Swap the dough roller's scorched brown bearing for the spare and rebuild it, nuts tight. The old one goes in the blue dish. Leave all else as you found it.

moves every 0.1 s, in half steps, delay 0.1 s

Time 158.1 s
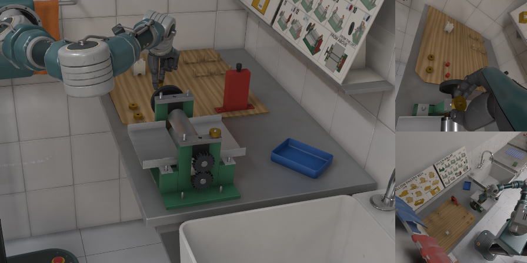C531 R484666603500600500517500599020t515528624i524562625m507565626r490543555l478542551e453613502

R474506558502542499500
R474508558500540500500t500514496m500492497
R476510557500540500500t501516496i499494499m499491497
R477514558500542500500t501517495i499493498m499490496
R475526562500542500500t501515496m499491497e557468593
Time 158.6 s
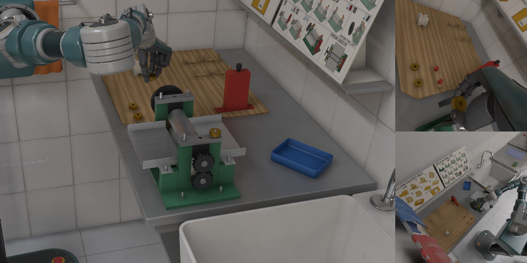C531 R479668617501600500550500587021t515528624i524562625m507565626r490543555l478542551e463605514

R474536568500540500500t501517495m500490496e561476615
R469550575500540500500
R467556579502540499500
R466562580502540499500
R467564581502538499500e538538660
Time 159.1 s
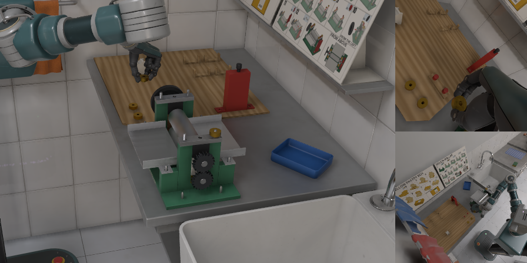C531 R472679635501600500577499564020t515528624i524562625m506565626r490543555l478542551e479601545

R465566585500534500500e521546661
R463568587500530500500e507554652
R463568587500526500500t501514496i499494498m500491496e494564639
R463568587502520499500t501516495i498493498m500490496e486564622
R467566584500516500500t501517495e476566610
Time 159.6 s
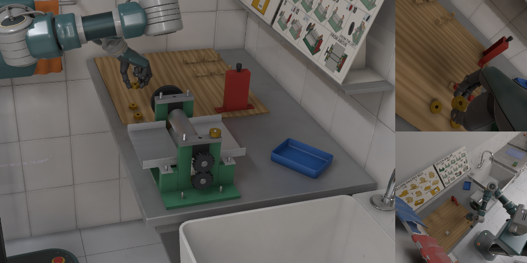C531 R464696657501600500592499539020t515528624i524562625m506565626r490543555l478542551e484614585

R469562577500512500500
R476552557500508500500e481562558
R486540534502504499500e488564527
R493534513e499566498
R497530502t501512497i499495499m500493498e500560490
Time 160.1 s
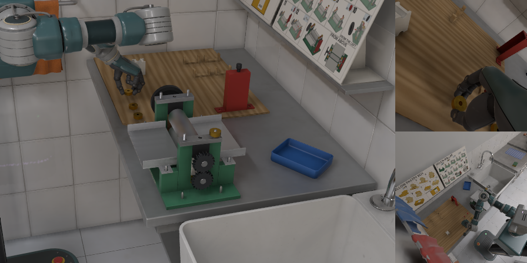C531 R457711674501600500596499530020t515528624i523562625m507565625r490543555l478542551e479630605

R499518498e501538489
hold
Rm499492497
hold
R498500501
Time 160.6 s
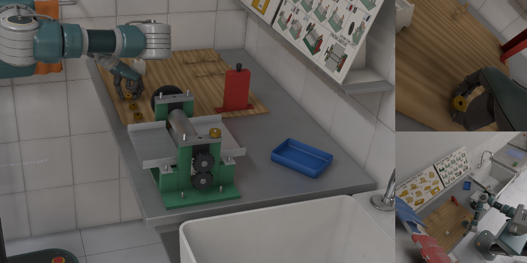C531 R457715674501600501596499530021t515528624i523563626m507565626r490543555l478542551e479638603

hold
Rt500506499i500497499m500496499
Rt499500500i501500500m501500500
Rt500499500i500501500m500501500
Rt500499500i499502500m500502500
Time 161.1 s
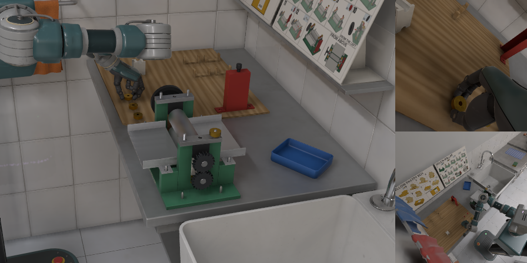C531 R457715674501600501596499530022t515527624i524563626m506565626r490543555l478542551e479638603

Rt500498500i499503500m500502500
Rt500498500i500503500m500503500
Rt500493500i500509500m500507500r500498504l501498502
Rt500495500l500499503
Rt500497500r500498507l501498506
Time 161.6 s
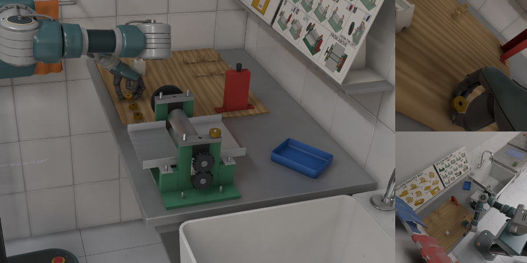C531 R457715674501600501596499530030t515523625i523568626m506570626r490543556l478542551e479638603

Rr500500504l500500504
Ri501500500r500500504l500500502
Rr500500502l500500502
Rr500500502
Rr500500502
R499488498l500500501
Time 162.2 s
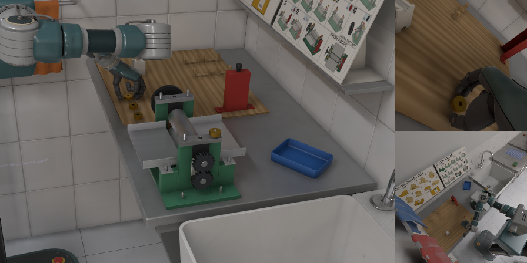C531 R457715674501600501596499530038t515520625i524573626m506574626r490541564l478540558e479638603

R499468498r500499501
R506446485500506500500r500499501
R519430465498518501500l501499501e517460467
R532420440498532501500
R543418421500542500500
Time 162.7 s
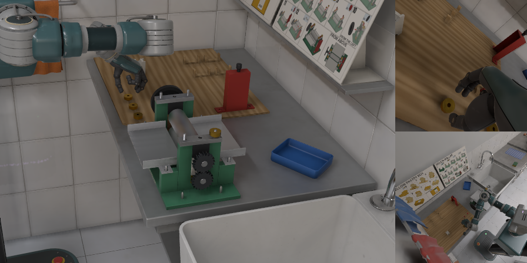C531 R459705671500600501597499524038t515520625i524573626m506574626r490540566l478540559e481633600

R547422410500548500500
R550422408500550500500e515440428
R550422408497550500500e506400432
R550420408497550500500e491370433
R549422406497550500500e481372426
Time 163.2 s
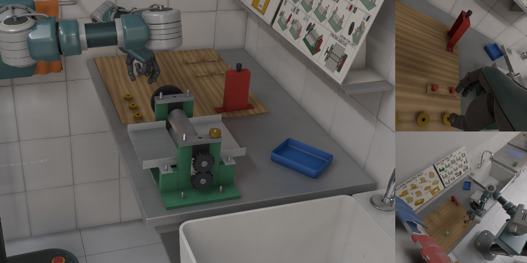C531 R471685648500600501599500484038t515520625i524573626m506574626r490540566l479539559e485618582

R550426405497552500500e476398420
R554442400498554501500e472422418
R559466393498558501500e478456413
R562486388497560500500e486488410
R563494385497562500500e490512409
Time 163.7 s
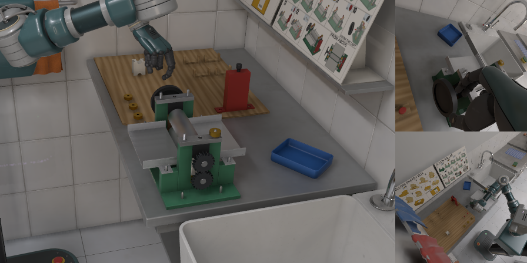C531 R485669623500600501581500441038t515520625i524573626m506574626r490540566l479539559e480595561

R563494385497562500500e487514414
R561492387497562500500e483516417
R560492388499562498500e481518424
R562494388499560498500e480520432
R562494388499560498500e480520442
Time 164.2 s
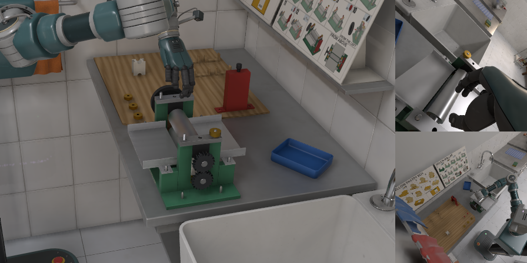C531 R502668593500600500538500408038t515520625i524573626m506574626r490540566l479539559e476598539

R561494387497560500500e481520449
R559496391497560500500e484520457
R557500395499556498500e489522466
R545510414499546498500e494518479
R528524445499530498500
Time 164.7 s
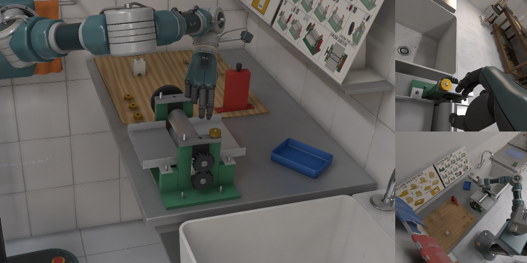C531 R518667564500600500486500401038t515520625i524573626m506574626r490540566l479539559e471603526

R513536475499516498500
R504542492
R499534498
R497516502
hold
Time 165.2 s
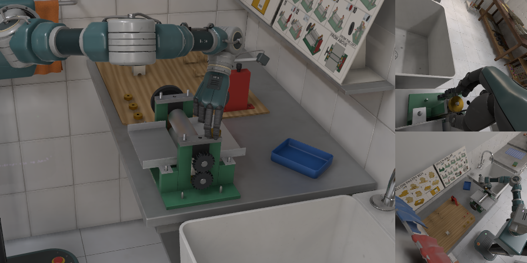C531 R522675555500600500472500404038t515520625i524573626m506574626r490540566l479539559e472608525

R497498502
hold
Rt500506500i500494500m500494500
hold
Ri500494500m500494500
Rt500505500i500494500m500494500
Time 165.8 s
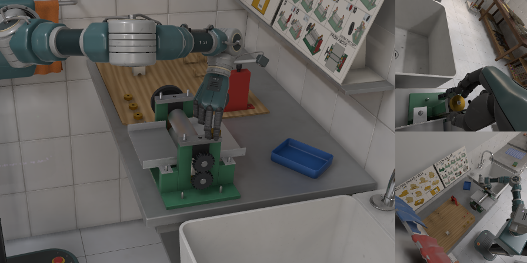C531 R522676556500600500472500404030t515524625i524569626m506570626r490540566l479539559e472608525

Rt500505500i500494500m500494500
Rt501500500i500494500m500494500
Rt500502499i499497499m500498499
Rt501513497i498493498m500494497r500500498l500500499
Rt502525492i498489496m499490495r500500497l500500497
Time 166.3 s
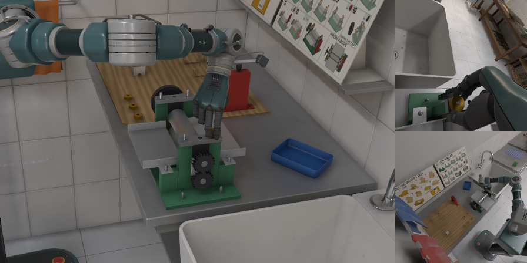C531 R522676555500600500472500404023t515525625i524564626m506564626r490540566l479539559e472608525

Rt503531489i498485495m499487494l501500497
R498498501500486500500r500500497
R497498500500460500500i497484494m500487494r500500497l501501498
R497498500500430500500l500500498e476496466
R497498500502408499500r500500497l500500498
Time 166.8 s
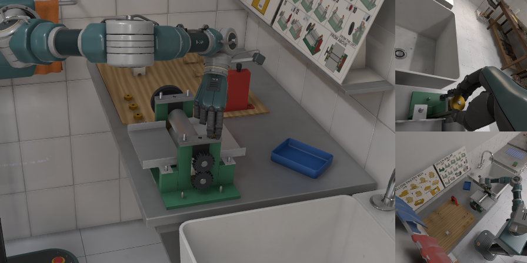C531 R523676556500600500490500401020t514528624i524564626m506563625r490540562l479539556e471608524

R498498501503394500500t504529489l500500498
R498500501503388500500r500501497l500501498e440542420
R498498501500388500500
R498498501500388497500
R498498504500388497500t504529489r500501498l500501498
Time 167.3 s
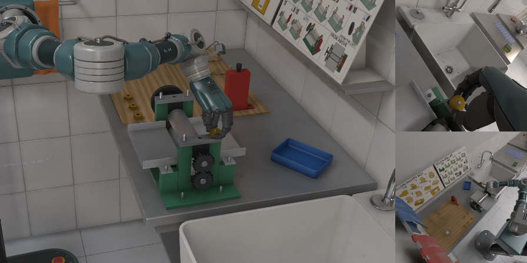C531 R523676555499600500575500433020t514528624i523564626m506562625r490541558l479540553e458614506

R497498502502388499500
R497498502502392499500
R497498502502400499500r499501499l500501500
R495498504502406499500
R495498504502410499500
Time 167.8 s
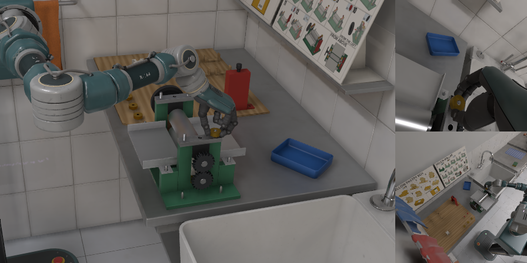C531 R523676555500600500598500521020t514528624i524564626m506563625r490542556l478542551e440626493

R497498502502412499500
R495498504500412500500
R495498504500412500500
R495498504500410500500
R495498504500402500500
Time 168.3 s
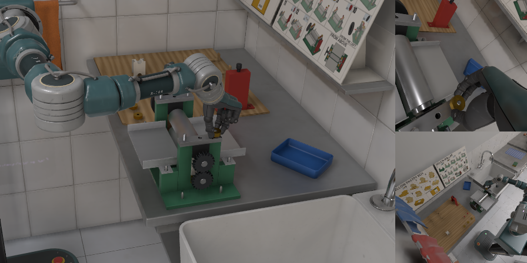C531 R523676555499600500555500584020t514528624i523564626m506563625r490542556l478542551e440626493

R495498504500392500500
R495498504503388500500e582472560
R495498504503386500500
R494498502500386500500
R494498502500388500500e575488581
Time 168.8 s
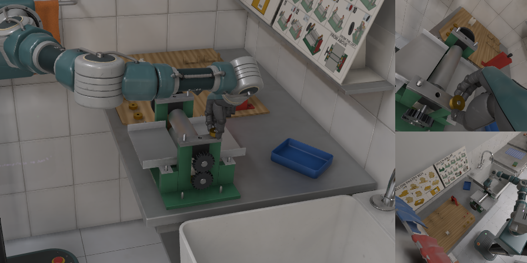C531 R523676556500600500463500593020t514528624i523564626m506562625r490542556l478542551e457620505

R496498501500388500500
R496498501500388500500e558482581
R496498501497388500500
R496498501497394500500
R496498501498430501500
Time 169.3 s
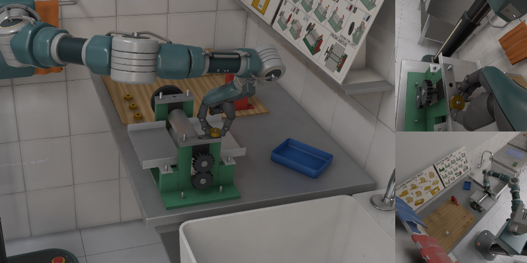C531 R523676556500600500402500521020t515528624i524564626m506562625r490542556l478542551e473616524

hold
hold
hold
hold
R497498500499502498500t501522493i499488496m500491497r500501500
R497500500499508498500t500508498i500496499m500497499
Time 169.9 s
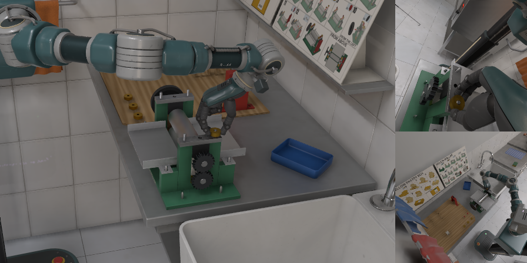C531 R522676556499600500400499500020t515528624i524564626m506562625r490542556l478542551e475616527

R497500500500518500500t500499500i500501500m500501500r500499500e497496500
R497500500500534500500t501499500i499501500r500499500
R496500501499564498500t501498500i499502500m500501500
R497500500499594498500t501498500i499502500m500502500
R496498498500610500500t501495500i500505500m500506500r500500501l500499501e458510436
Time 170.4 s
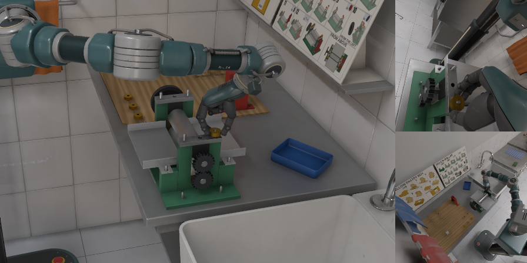C531 R523676556500600500403500525024t514525624i524566626m506564626r490542556l478542551e474616525

R497498500500614500500m500507499r500498503l500500503
R497498502500616500500t500498500r500499506l500499504
R497498502502616499500t500501500m500502500r500499504l501497504e422516419
R497496502500616497500r500500503l501498504
R497496502500614497500r500500502
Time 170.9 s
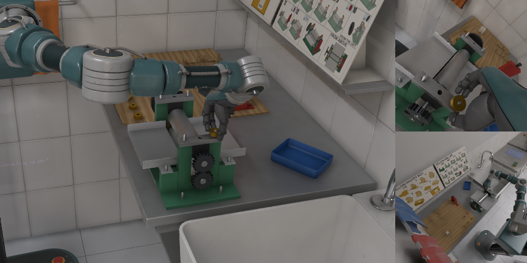C531 R523676555499600499469500595035t515522624i524571626m506572625r490540561l478540555e459619506

R497498502502608499500m500499500r500500502
R497498502502602499500r500500502l500500502
R497496502500596497500r500500502
R497496502500592497500r500500502
R497496502500588497500
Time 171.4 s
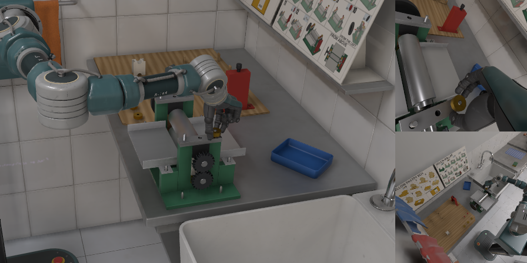C531 R523676555499600500558501582033t515523625i524571626m506571625r490540564l478539559e441626493

R497498502500588500500
R500498503500588500500
R498500501500592500500
R498500501498598501500
R498498501497604500500e557464534
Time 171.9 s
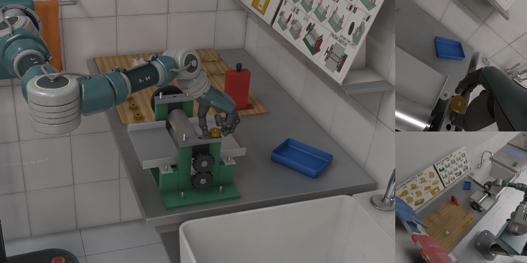C531 R523676555500600501599500517033t515523625i524571626m506571625r490540566l478539559e439627492

R498498501497608500500
R498496501497612500500
R497500500498616501500
R496500501497616502500e581462579
R496500501497616502500
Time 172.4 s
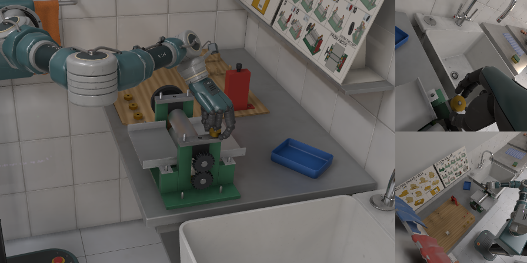C531 R523676555501600501570500429033t515523625i524571626m506571625r490540566l478539559e457618505

R496498501497614502500e563478578
R496500501500614503500
R494496502498598501500e537494555
R494498502498558501500
hold
